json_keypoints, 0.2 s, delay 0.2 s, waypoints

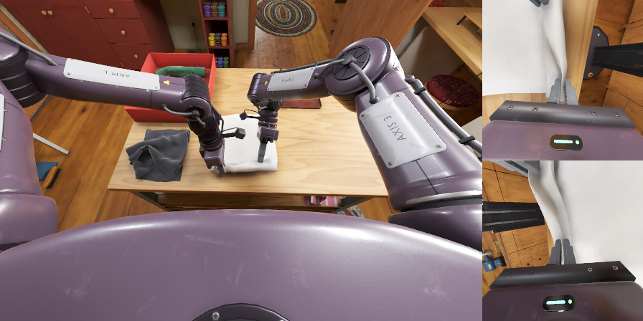R 402 -72 35, -72 14 -68, 68 0 -73, 4. L 356 66 53, -20 -14 -97, -98 0 20, 8. Base. Head 0 63. Camera 98 1 603, 46 0 -89, 0 -100 0
{"right": {"points": [489.0, -89.4, 116.8, 394.0, -72.4, 44.4, 410.8, -72.4, 26.6]}, "left": {"points": [380.0, 83.3, 169.3, 342.7, 66.0, 55.7, 370.0, 66.1, 50.1]}, "base": [0.0, 0.0, 0.000], "head": [-0.001, 1.100]}

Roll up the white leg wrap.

{"right": {"points": [492.1, -89.4, 117.7, 397.5, -72.4, 44.8, 415.4, -72.3, 26.2]}, "left": {"points": [423.7, 82.6, 165.0, 362.4, 66.0, 62.3, 386.3, 66.1, 51.4]}, "base": [0.2, 0.1, 0.000], "head": [0.000, 1.099]}
